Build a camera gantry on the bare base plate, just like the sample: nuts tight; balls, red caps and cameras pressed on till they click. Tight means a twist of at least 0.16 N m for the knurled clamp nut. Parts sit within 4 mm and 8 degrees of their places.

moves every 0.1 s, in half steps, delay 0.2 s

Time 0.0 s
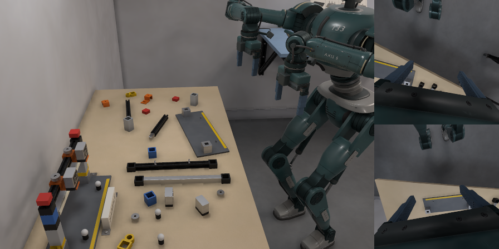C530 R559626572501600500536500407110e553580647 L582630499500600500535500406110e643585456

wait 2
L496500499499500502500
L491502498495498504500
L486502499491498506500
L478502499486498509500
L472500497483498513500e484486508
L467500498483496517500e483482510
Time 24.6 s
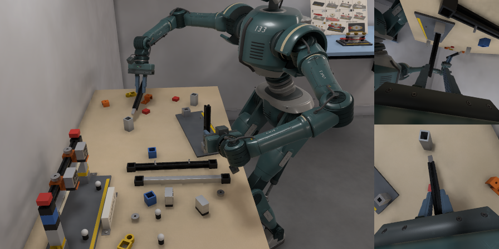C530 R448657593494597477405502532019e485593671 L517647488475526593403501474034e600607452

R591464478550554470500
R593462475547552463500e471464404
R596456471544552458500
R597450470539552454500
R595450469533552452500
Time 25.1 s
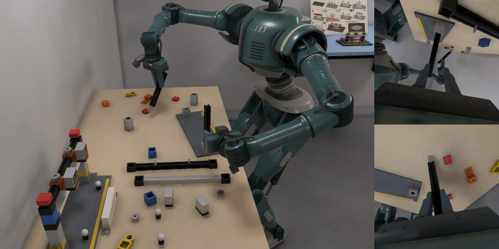C530 R472647587522596519432501574019e477584649 L517647487475526593403501474034e599607452

R592452466526550452500
R581460468521544455500
R561478475513532465500
R537496483508522476500
R519508491502512487500
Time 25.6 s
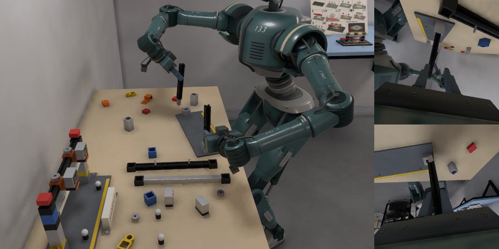C530 R494636580564574522468500595019e476586640 L517647487475526593403501474034e599607452

R507510498
R501506498
hold
hold
hold
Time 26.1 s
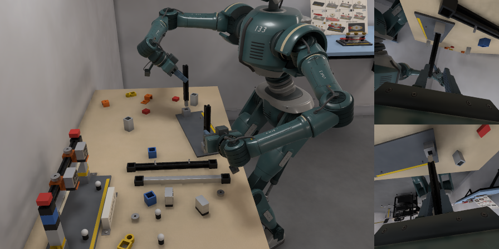C530 R496638578569570519473501596019e476588640 L517647487475526593403501474034e600607452

hold
R500502500
R502506501
R502510501
R500510503
R499510502502500501500
R499510502
R502510501
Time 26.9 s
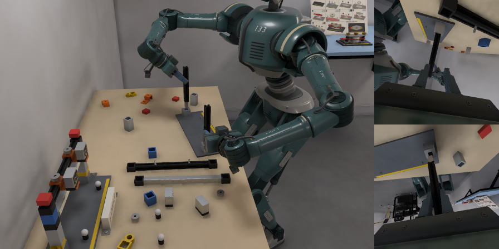C530 R496640579569570519473501596019e475589640 L517647487475526593403501474034e599607452

R502510501
R500510500
R498510499
R500510500
R500510500
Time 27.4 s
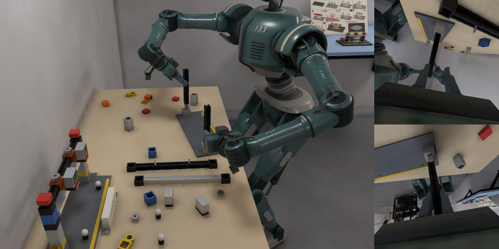C530 R496643579569570519473500596019e475590640 L517647487475526593403501474034e599607452

R500510500
R500510500
R500510500
R500510500
R500512500
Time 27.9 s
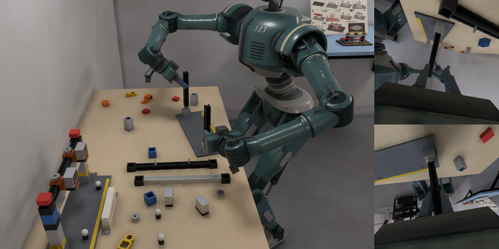C530 R496646579569570519473500596019e475592640 L517647487475526593403501474034e599607452

R500512500
R500510500
R500510500
R500510500
R500510500e499498494
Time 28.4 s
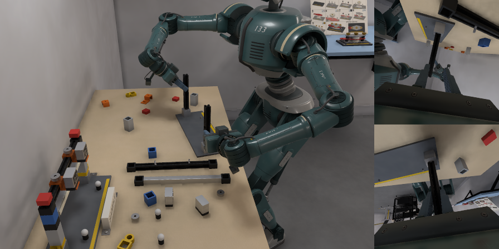C530 R496649579569570519473500596019e475593639 L517647487475526593403501474034e599607452

R500510500
R500500500
hold
hold
hold
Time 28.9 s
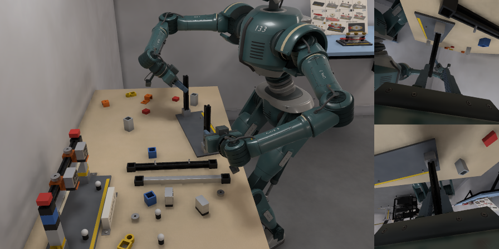C530 R496649579569570520473500596019e475593639 L517647487475526593403501474034e599607452

hold
hold
R500500500500500500515
hold
hold
hold
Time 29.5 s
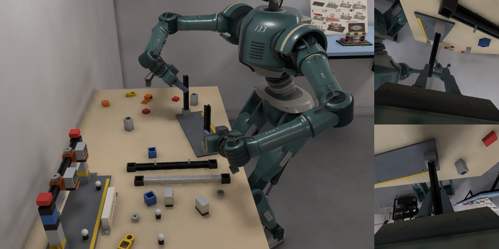C530 R496649579569570519473500596030e475593639 L517647487475526593403501474034e599607452

hold
R494494498
R485486496
R468480499500494500500
R452478504500484500500
R431490516499466502500
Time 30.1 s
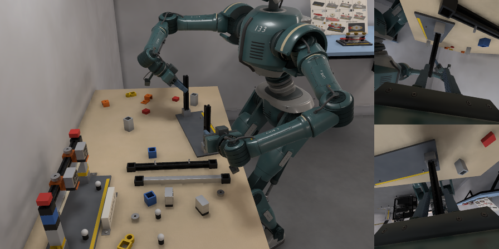C530 R494647578569570520472500596034e475592638 L517647487475526593403501474034e599607452

R416506530499450502537e501476441
R407524548499436502500e505460436
R404532563500426503500e508464446
R407538578500420503500e505482474
R413540585499418502500
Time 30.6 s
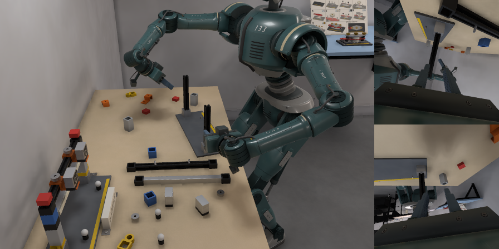C530 R473649586554571545436501576048e476585624 L517647487475526593403501474034e599607452

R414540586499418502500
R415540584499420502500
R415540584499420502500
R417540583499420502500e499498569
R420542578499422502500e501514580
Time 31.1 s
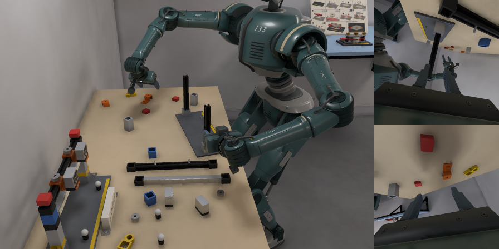C530 R450660608510573568401501513071e476584631 L517647487475526593403501474034e599607452

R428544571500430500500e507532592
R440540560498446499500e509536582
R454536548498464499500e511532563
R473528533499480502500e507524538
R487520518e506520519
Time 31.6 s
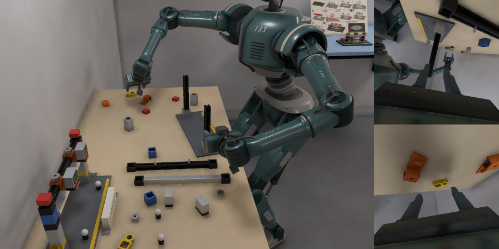C530 R432669625471574561410501457071e477589648 L517647487475526593403501474034e599607452

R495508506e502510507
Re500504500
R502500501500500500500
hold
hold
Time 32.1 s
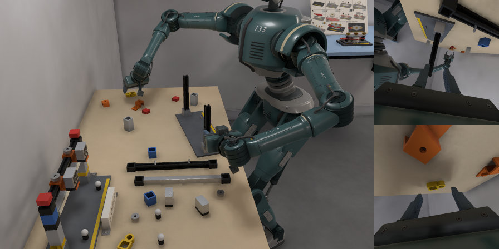C530 R428674630466574558414500449071e478593654 L517647487475526593403501474034e599607452

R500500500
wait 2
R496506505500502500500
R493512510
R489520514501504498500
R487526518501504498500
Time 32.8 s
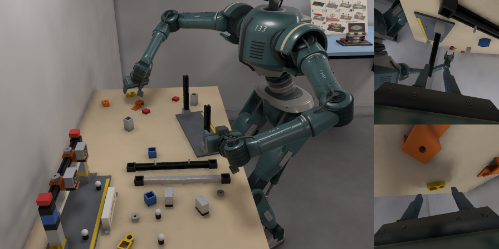C530 R427675631466574558413500450071e478594654 L517647487475526593403501474034e599607452

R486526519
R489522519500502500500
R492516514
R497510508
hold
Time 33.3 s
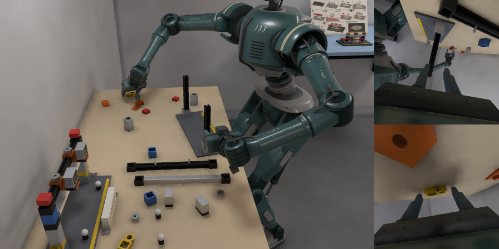C530 R424681636469574560412501453071e478597653 L517647487475526593403501474034e599607452

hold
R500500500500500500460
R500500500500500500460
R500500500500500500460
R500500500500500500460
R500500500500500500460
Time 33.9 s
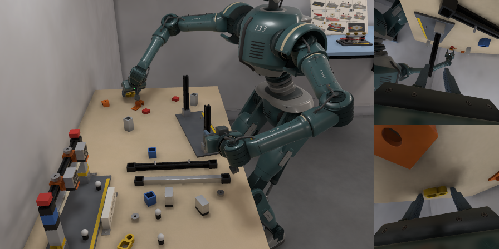C530 R424682636469574560412501452057e478598653 L517647487475526593403501474034e599607452

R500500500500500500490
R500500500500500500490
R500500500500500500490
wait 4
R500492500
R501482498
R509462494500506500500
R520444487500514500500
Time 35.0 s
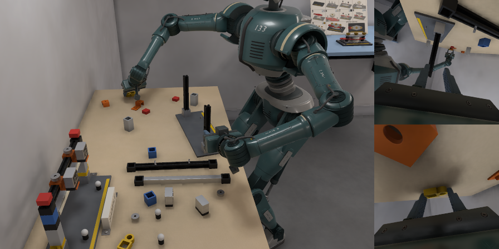C530 R424680636468574560412501452052e478597654 L517647487475526593403501474034e599607452

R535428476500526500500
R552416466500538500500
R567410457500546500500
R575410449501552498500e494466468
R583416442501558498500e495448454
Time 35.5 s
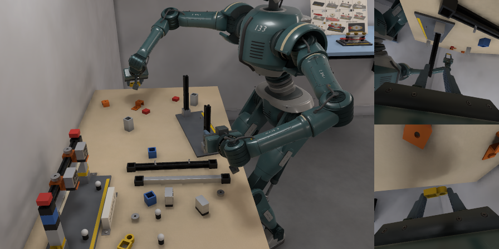C530 R435660629485574566403500477052e478589653 L517647487475526593403501474034e599607452

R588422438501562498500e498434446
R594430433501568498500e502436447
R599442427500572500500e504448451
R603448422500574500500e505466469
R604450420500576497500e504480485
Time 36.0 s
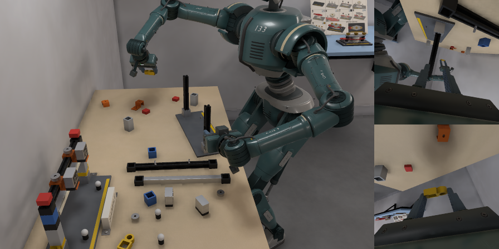C530 R459640612524573564406501534052e478574640 L517647487475526593403501474034e599607452

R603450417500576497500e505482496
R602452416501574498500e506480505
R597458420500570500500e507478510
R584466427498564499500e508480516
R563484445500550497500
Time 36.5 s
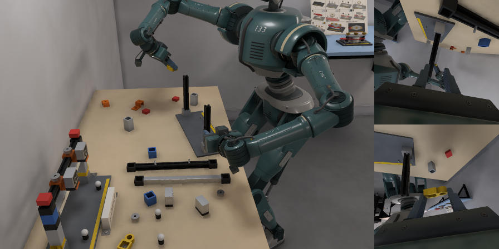C530 R486627591558573536447500585052e479568639 L517647487475526593403501474034e599607452

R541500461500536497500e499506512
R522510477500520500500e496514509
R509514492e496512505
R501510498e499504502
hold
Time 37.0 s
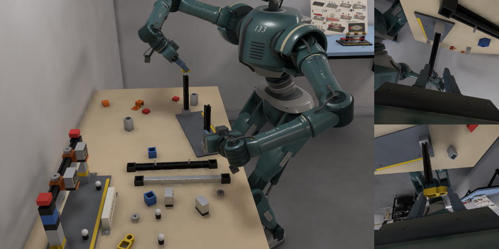C530 R496627582566572519473500596052e479568642 L517647487475526593403501474034e599607452

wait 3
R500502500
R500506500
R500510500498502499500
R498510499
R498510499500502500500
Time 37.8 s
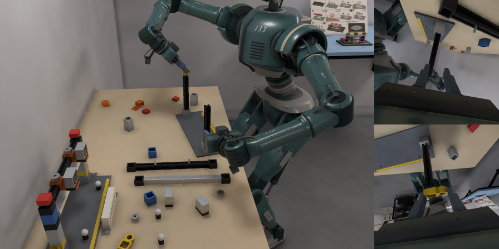C530 R496628582566572518473500596052e479569642 L517647487475526593403501474034e599607452

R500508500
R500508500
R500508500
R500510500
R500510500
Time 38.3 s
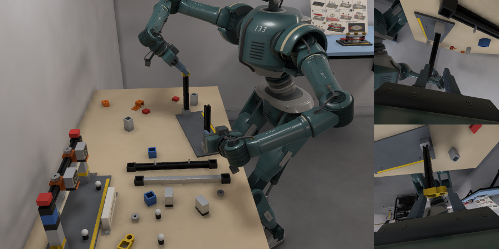C530 R496630582567572517474501597052e479570642 L517647487475526593403501474034e599607452

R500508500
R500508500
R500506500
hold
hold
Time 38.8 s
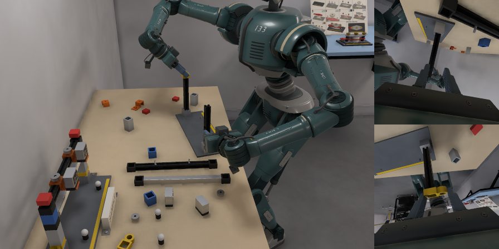C530 R496633582567572517474501597052e478571642 L517647487475526593403501474034e599607452

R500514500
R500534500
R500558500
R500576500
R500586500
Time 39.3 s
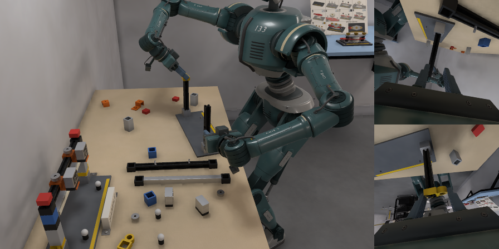C530 R496638582567572517474501597052e477575641 L517647487475526593403501474034e599607452

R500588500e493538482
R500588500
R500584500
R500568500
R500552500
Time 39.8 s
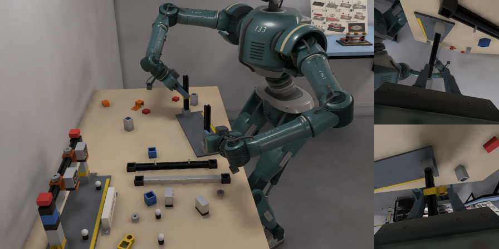C530 R496661582567572517474501597052e475587636 L517647487475526593403501474034e600607452

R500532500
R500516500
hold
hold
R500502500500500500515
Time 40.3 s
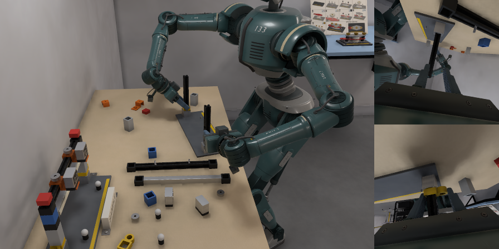C530 R497671582567572517474501597052e475591634 L517647487475526593403501474034e600607452

hold
hold
hold
R498498499
R494492498
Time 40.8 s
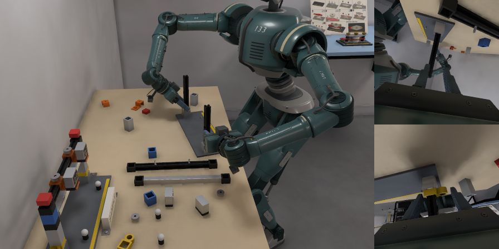C530 R497671582567572517474501597067e475591634 L517647487475526593403501474034e600607452

R486486495
R476474492
R469460492500502500500
R461444496499504502500
R459432502499508502500
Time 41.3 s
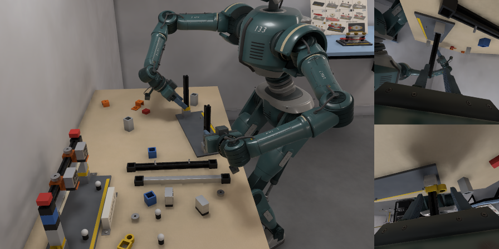C530 R492665580567572517475501597067e475589634 L517647487475526593403501474034e600607452

R461416509500516503500
R467402518500522503500e509444544
R472392524500524503500
R474390528500526503500
R475398527500526503500
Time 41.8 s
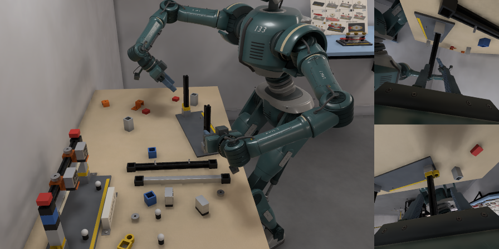C530 R482642583567574506490501599067e477576643 L517647487475526593403501474034e599607452

R481412523502524501500
R485436516500516500500
R490462510500510500500
R496482505
hold
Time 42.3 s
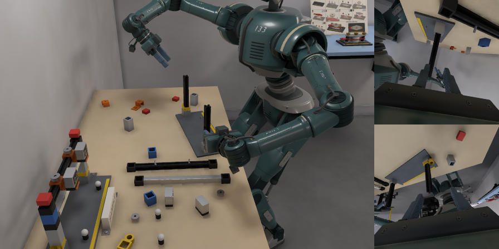C530 R477621589565575494508500600067e482569654 L517647487475526593403501474034e600607452

R500500500
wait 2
B500503497
B500508491
B500514484
B500520478
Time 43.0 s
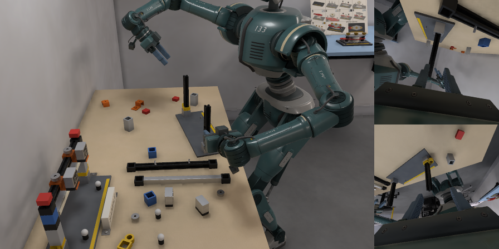C530 R477621589565575494509500600067e483568654 L517647487476526594403501475034e599607451

B500525473
B500529468
B500532465
B500534463
B500536461
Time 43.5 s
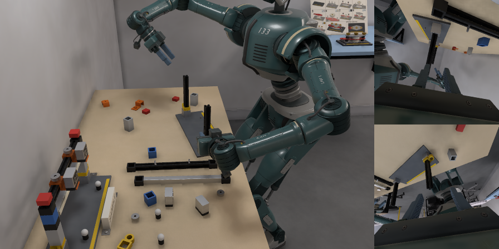C530 R483621588565575487519500598067e496568652 L513647483485526595401501484034e589607437

B500536461
B500535462
B501532464
B501530467
B500526471
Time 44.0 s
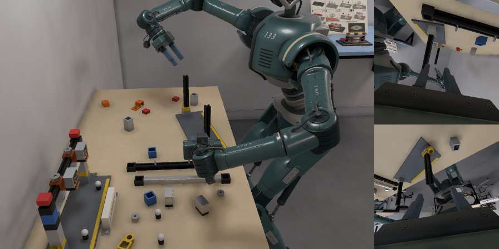C530 R490621585562575479532500595067e510568648 L506647477498526597400501497034e578607424

B499522476
B500516482
B500511488
B500505494
hold
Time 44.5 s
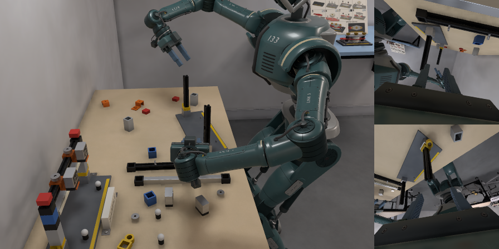C530 R496621583560575473542500591067e523568643 L500647474508526596400501508034e565607413

hold
hold
hold
L494506491490502500500
L487512480479504502514
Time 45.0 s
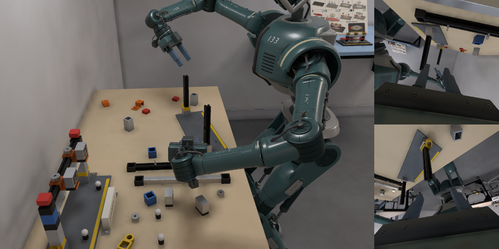C530 R496621583560575472542500591067e523568643 L500647474508526596400501508034e565607413

L476520465461506506500
L468530449444508506500
L460536436431510509500
L455538427424512511500
L454538421423512513500
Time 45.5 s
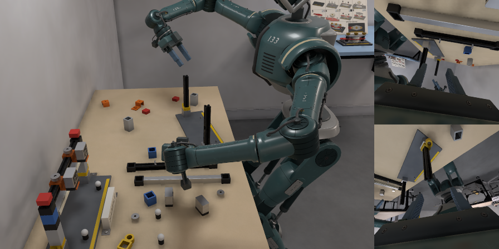C530 R496621583560575472542500591067e523568643 L494652464512557581401501514048e559603414

L451536419422510515500
L451534419423512517500
L449530418421512519500
L447526416423512520500
L446524418423512523500
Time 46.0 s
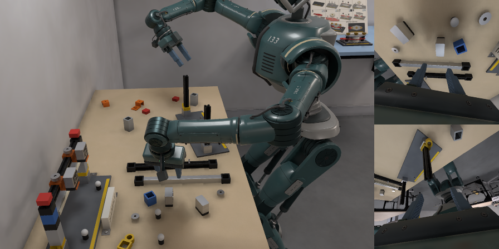C530 R496621583560575472542500591067e523568643 L481662443507597523403501524048e550598418

L446522418422512525500e471492519
L447520421425512524500
L449518425429512525500
L454520428436510522500
L461522439451508519500
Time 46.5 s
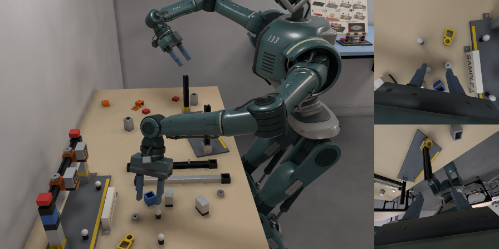C530 R496621583560575472542500591067e523568643 L467668421485588455406501534048e542597423

L470522453468508513500
L483520470482504507500
L493518482
L499512492
L500504497
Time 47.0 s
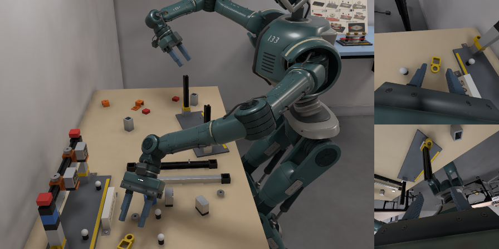C530 R496621583560575472542500591067e523568643 L458672407472567431408501539048e538602428

hold
hold
hold
L498506493
L495514486
L491522481502498501500
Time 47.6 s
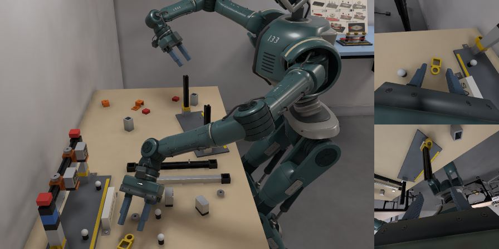C530 R496621583560575472542500591067e523568643 L458673406472567431408501539048e538603428

L491528476
L492526474500498500500
L491522478
L492516484
L496510489
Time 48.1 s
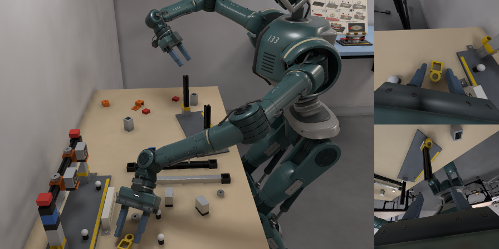C530 R496621583560575472542500591067e523568643 L455680400473567431407501537048e536607431

hold
hold
L500500500500500500460
L500500500500500500460
L500500500500500500460
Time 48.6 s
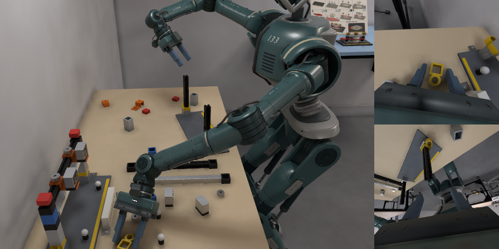C530 R496621583560575472542500591067e523568643 L455681399473567431407501537046e535608432

L500500500500500500463
hold
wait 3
L500492500
L500480503
L504462511500508500500
